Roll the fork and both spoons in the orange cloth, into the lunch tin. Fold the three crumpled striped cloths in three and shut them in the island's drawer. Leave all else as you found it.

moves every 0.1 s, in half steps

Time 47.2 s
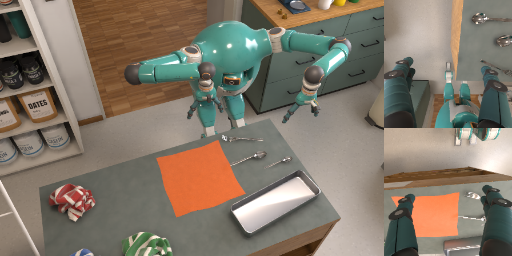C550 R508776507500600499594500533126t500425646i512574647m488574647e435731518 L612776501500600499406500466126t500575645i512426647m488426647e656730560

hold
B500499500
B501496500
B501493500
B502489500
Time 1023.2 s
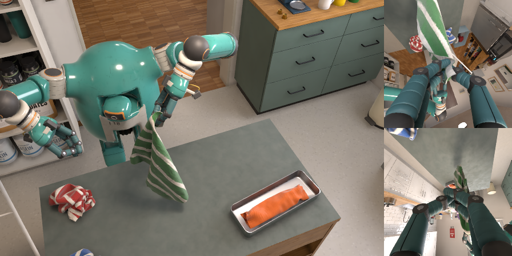C550 R409705398561579496502503600000t500503641i512500645m488501642e320701433 L470687416454575452531463413000t500504644i512497648m488500647e523683502

R498560498501470482500t500493502i500503502m500510504 L495476505502490477500
R497562496501472484500i500503502m500510504 L494480503502492477500
R498558498499474484500i500503502m500510504 L496484503502492479500
R500536500500484490500t500493502m500511504 L500490502501494485500
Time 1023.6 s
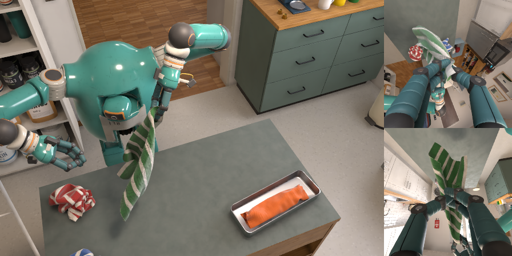C550 R409718398570571510481505598000t500501641i512501645m488502643e315712432 L469683416470581450531459414000t500504644i512497648m488499647e516676501

Ri500504501 L500496502
hold
R500500500500500500500t500493503i500505502m500512505
Rm500512504
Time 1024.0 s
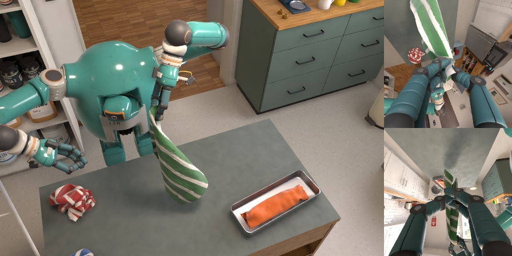C550 R409720398571570512478505598000t500501640i512501645m488502643e315714432 L470683417473582450531458415000t500504644i512497648m488499647e515675501

Rt500492503m500513505
R500500500t500492502i500505502
Rt500491502
Ri500506503m500514505
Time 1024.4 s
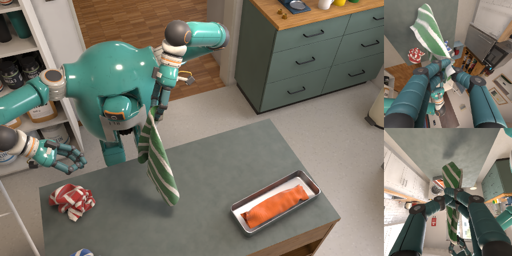C550 R409720398571570512479505598000t500500640i512501645m488503643e315714432 L470683417473582450530458415000t500504644i512497648m488499647e515675501

Rm500513504
Rm500504501
Rt500501500i500499499m500498499
Rt500494502i500501500m500497500
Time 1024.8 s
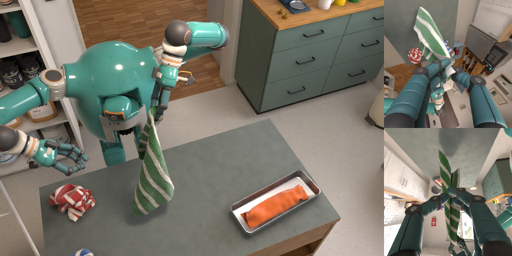C550 R409720398571570512479505598000t500493642i512506648m488514647e315714432 L470683417473582450530458415000t500504644i512497648m488499647e516675501

Rt500490502i500509500m500502500
R501508494500494492500t500482502i500519500m500511500
R500520488501486482500t500480502i500522500m500517500
R495528487504486477500t500486501
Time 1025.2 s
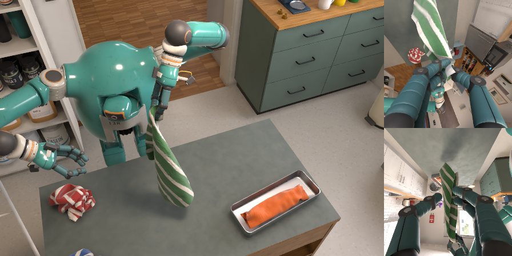C550 R409721397573566515475506597027t500477645i512520647m488521647e315716432 L470682417473582450531458415000t500504644i512497648m488499647e515675501

R500502498500500500500m500508500
R500500498t500498500
Ri500501499
hold
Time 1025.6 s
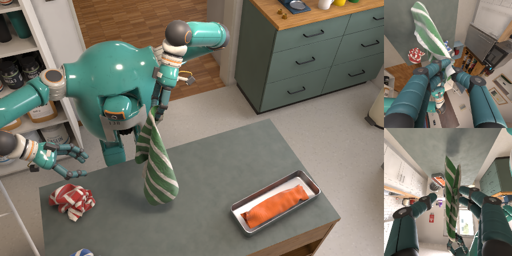C550 R409721397573566515475506597042t500470645i512529647m488529647e315716432 L470683417473582450531458415000t500504644i512497648m488499647e516675501

Rm500499499
Rt500501501i500499500m500499500
Rt500501500m500499500
Rt500501500
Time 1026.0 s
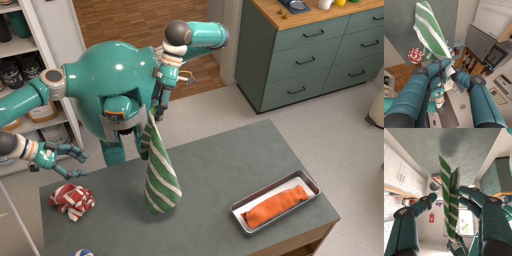C550 R409720397573566515475506597041t500470646i512528647m488528647e315716432 L470683417473582450530458415000t500504644i512497648m488499647e515675501

hold
hold
hold
hold
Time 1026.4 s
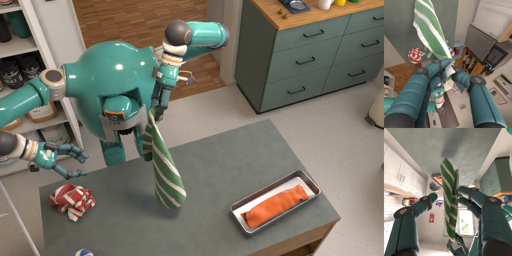C550 R409720397573566515475506597040t500471645i512528647m488528647e315716432 L470683417473582450530458415000t500504644i512497648m488499647e515675501

hold
hold
hold
hold
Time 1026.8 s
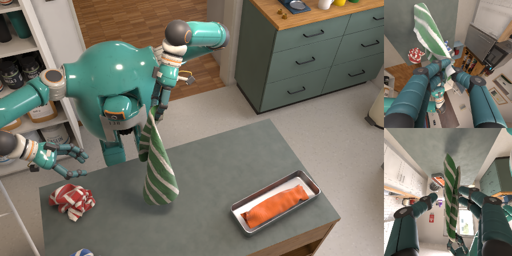C550 R409720397573566515475506597040t500471645i512528647m488528647e315716432 L470683417473582450530458415000t500504644i512497648m488499647e516675501

hold
hold
hold
hold
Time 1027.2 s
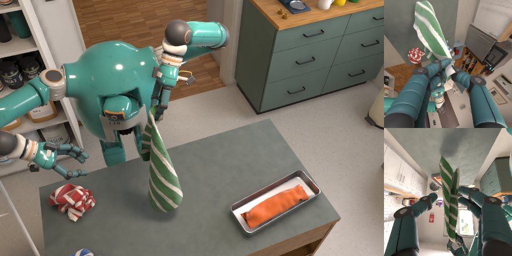C550 R409720397573566515475506597040t500471645i512528647m488528647e315716432 L470683417473582450530458415000t500504644i512497648m488499647e516675501

hold
hold
hold
hold
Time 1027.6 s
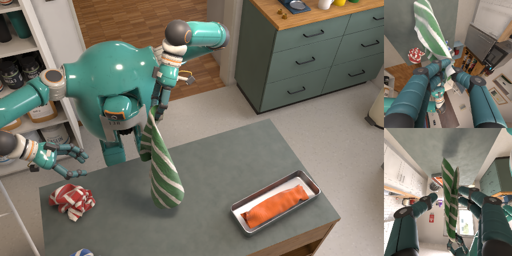C550 R409720397573566515475506597040t500471645i512528647m488528647e315716432 L470682417473582450530458415000t500504644i512497648m488499647e515675501

hold
hold
hold
hold
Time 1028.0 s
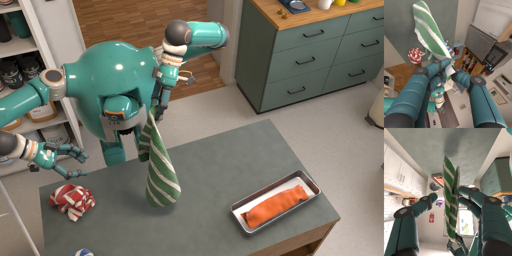C550 R409720397573566515475506597040t500471645i512528647m488528647e315716432 L470682417473582450530458415000t500504644i512497648m488499647e515675501

hold
hold
hold
hold
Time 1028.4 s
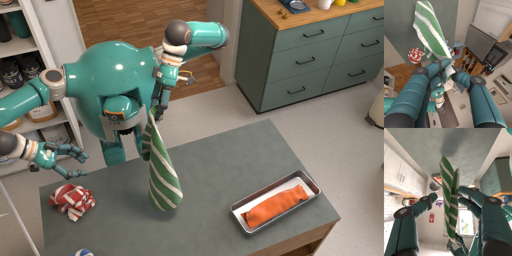C550 R409720397573566515475506597040t500471645i512528647m488528647e315716432 L470683417473582450530458415000t500504644i512497648m488499647e515675501

hold
hold
hold
hold
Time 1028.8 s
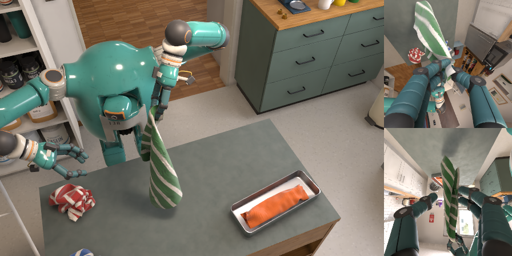C550 R409720397573566515475506597040t500471645i512528647m488528647e315716432 L470683417473582450530458415000t500504644i512497648m488499647e515675501

hold
hold
hold
hold
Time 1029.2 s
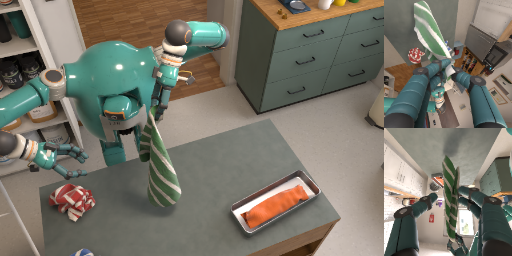C550 R409720397573566515475506597040t500471645i512528647m488528647e315716432 L470683417473582450530458415000t500504644i512497648m488499647e516675501

hold
hold
hold
hold
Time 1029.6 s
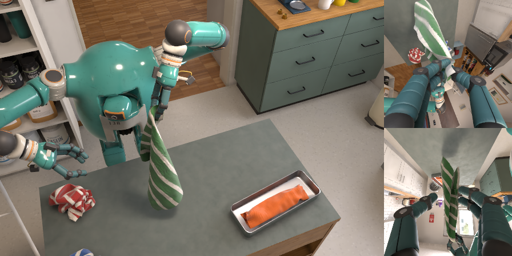C550 R409720397573566515475506597040t500471645i512528647m488528647e315716432 L470683417473582450530458415000t500504644i512497648m488499647e516675501

hold
hold
hold
hold
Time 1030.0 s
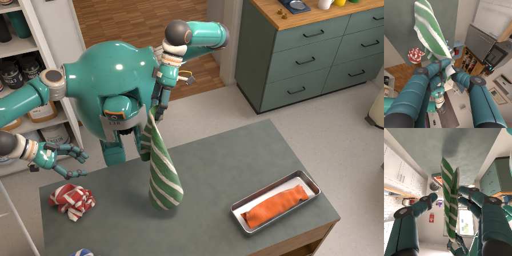C550 R409720397573566515475506597040t500471645i512528647m488528647e315716432 L470683417473582450530458415000t500504644i512497648m488499647e516675501

hold
hold
hold
hold
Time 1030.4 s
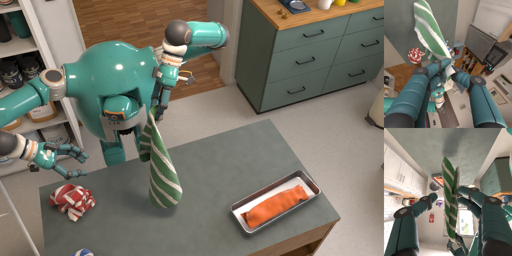C550 R409720397573566515475506597040t500471645i512528647m488528647e315716432 L470683417473582450530458415000t500504644i512497648m488499647e516675501

hold
hold
hold
hold
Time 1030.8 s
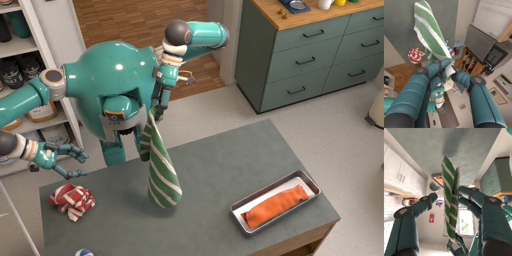C550 R409720397573566515475506597040t500471645i512528647m488528647e315716432 L470683417473582450530458415000t500504644i512497648m488499647e516675501

hold
hold
hold
hold
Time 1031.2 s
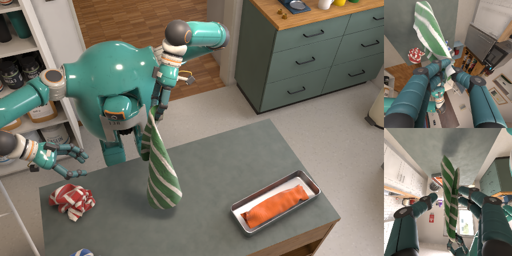C550 R409720397573566515475506597040t500471645i512528647m488528647e315716432 L470683417473582450530458415000t500504644i512497648m488499647e516675501

hold
hold
hold
hold
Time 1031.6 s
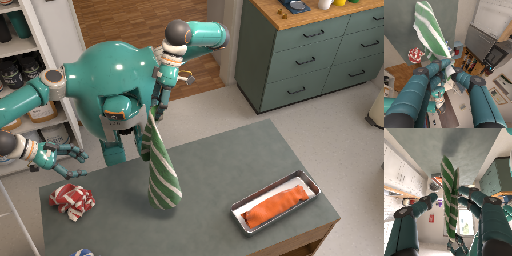C550 R409720397573566515475506597040t500471645i512528647m488528647e315716432 L470683417473582450530458415000t500504644i512497648m488499647e516675501

hold
hold
hold
hold
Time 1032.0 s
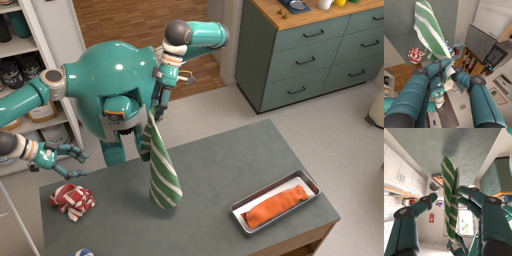C550 R409720397573566515475506597040t500471645i512528647m488528647e315716432 L470683417473582450530458415000t500504644i512497648m488499647e516675501

hold
hold
hold
hold
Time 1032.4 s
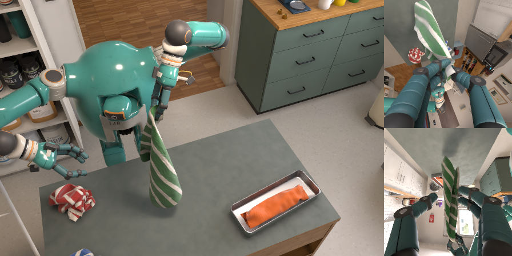C550 R409720397573566515475506597040t500471645i512528647m488528647e315716432 L470683417473582450530458415000t500504644i512497648m488499647e516675501

hold
hold
hold
hold
